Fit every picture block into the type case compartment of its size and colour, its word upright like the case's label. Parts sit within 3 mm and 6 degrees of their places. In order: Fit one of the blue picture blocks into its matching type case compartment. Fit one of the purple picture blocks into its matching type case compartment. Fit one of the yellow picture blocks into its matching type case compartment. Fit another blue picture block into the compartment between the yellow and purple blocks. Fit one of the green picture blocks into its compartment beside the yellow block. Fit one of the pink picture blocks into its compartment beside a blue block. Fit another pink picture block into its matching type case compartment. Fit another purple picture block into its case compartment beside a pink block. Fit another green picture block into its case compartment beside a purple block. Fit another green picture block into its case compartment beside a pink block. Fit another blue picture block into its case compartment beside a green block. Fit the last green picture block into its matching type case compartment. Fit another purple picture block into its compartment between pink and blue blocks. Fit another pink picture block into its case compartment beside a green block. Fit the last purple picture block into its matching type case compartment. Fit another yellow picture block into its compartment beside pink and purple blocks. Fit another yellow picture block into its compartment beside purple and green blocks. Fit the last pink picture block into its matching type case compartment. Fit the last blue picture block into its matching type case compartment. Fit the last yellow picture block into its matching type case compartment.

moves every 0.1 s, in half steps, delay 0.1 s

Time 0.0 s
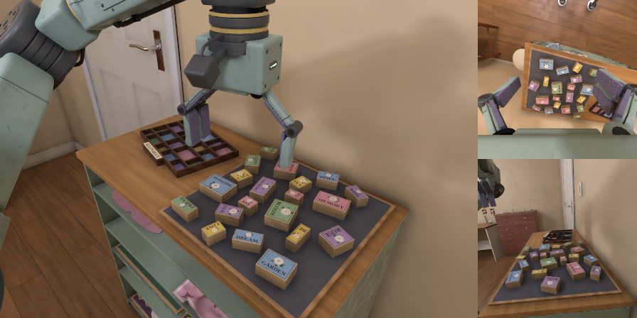C532 R501552339500600500413500549120e424525373

hold
B505502500
B516507500
B531513500
B544518500
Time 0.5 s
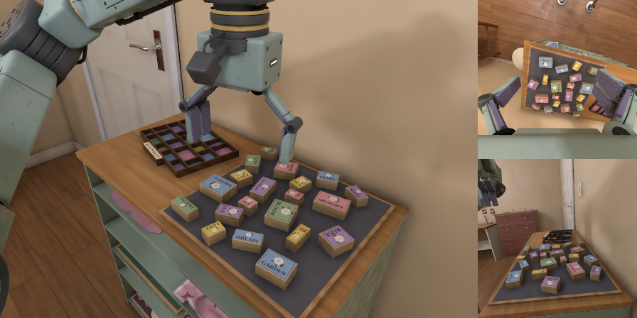C532 R501552343500600500413500549120e424525375

B551521500
B550521500
B544518501
B532513501
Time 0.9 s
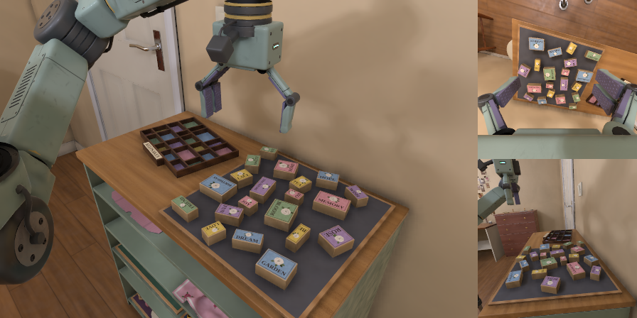C532 R504552365500600500413500549120e427525396

B515506500
hold
hold
hold
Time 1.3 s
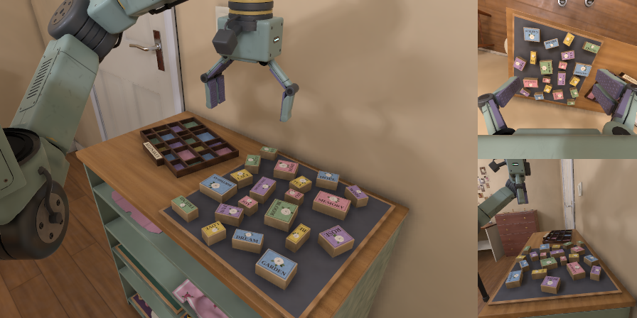C532 R505552371500600500413500549120e428526405

hold
hold
hold
R505524505500500500460
R515546511500498500460
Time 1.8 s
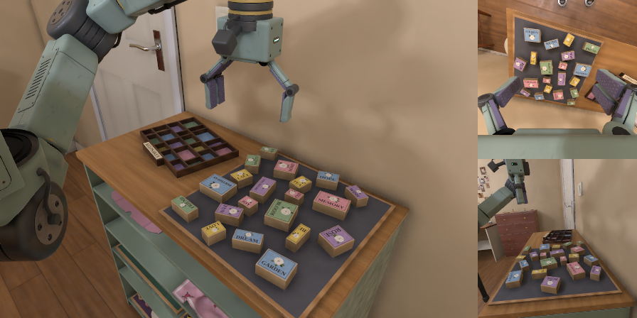C532 R505552371500600500413500549120e428525405

R532558525500496500460
R550556538502496500460
R564558549502496500460
R572558555502494498462
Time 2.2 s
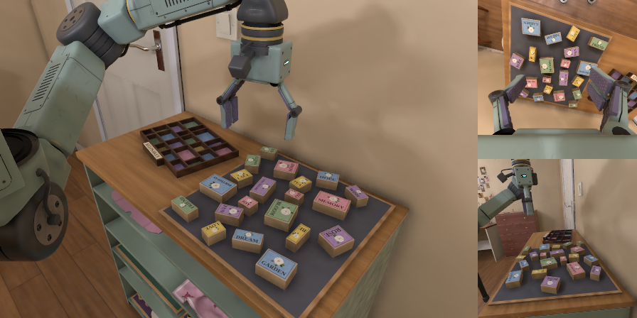C532 R511563376500600500412500548101e431530407

R572556557502494498500
R573556559502494498500
R574556557503496497500
R574556557503496497500
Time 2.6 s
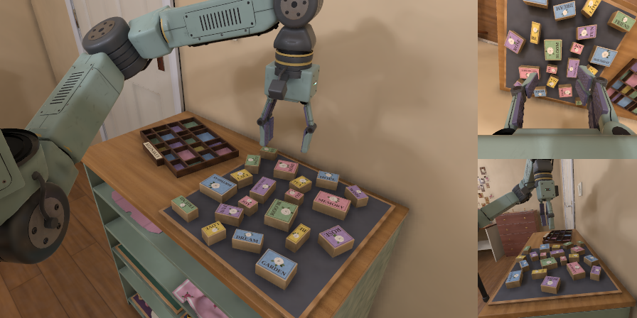C532 R526575388500600500410500544064e441537409

R574556557503494497500
R575556559502494498500
R575558559502494498500
R570556556503494497500
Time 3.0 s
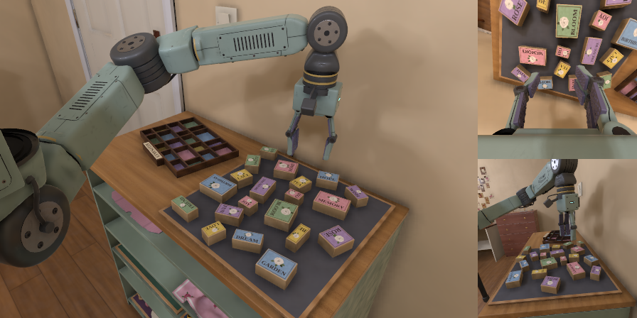C532 R541587399500600501409500541063e453543408

R562558549
R552556541503496497500
R535550527
R520540516
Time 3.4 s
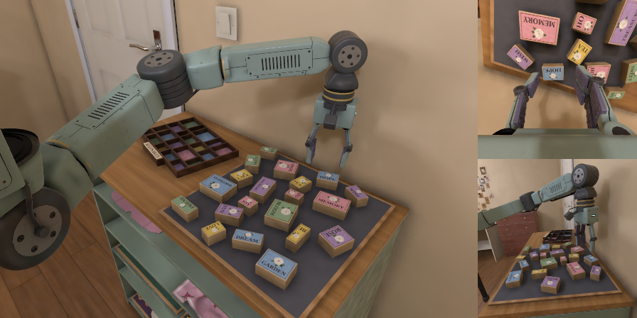C532 R555600410501600503407500538063e466552405

R508524506
R502516502
hold
hold
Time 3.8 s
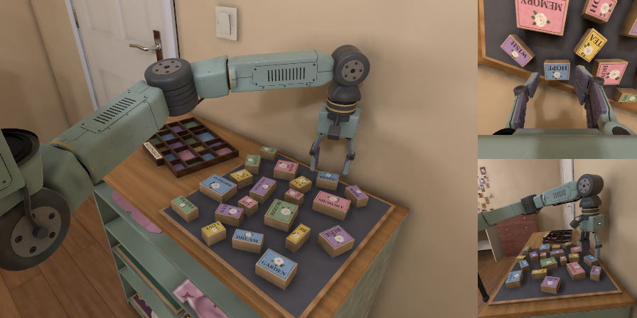C532 R557605411501600503407500538063e466554405

hold
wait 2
R500512500500498500500
R502524500
R502528502
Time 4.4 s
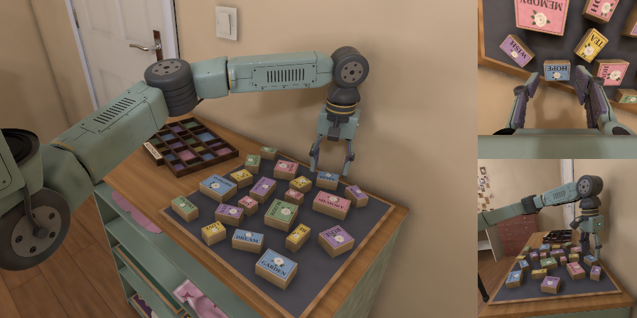C532 R557606411502600503407500537063e466554405

R500524502
R500516500
R500510500
hold
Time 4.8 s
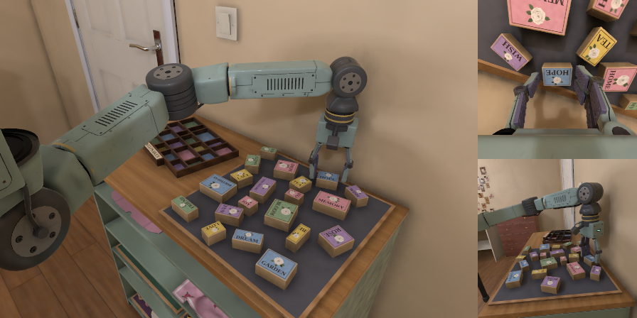C532 R557611411502600503407500537063e466556406

hold
R500500500500500500478
hold
hold
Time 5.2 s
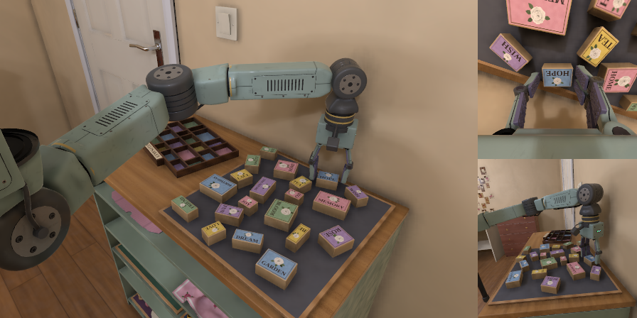C532 R557611411502600503407500537058e466557406

hold
hold
hold
R500496500
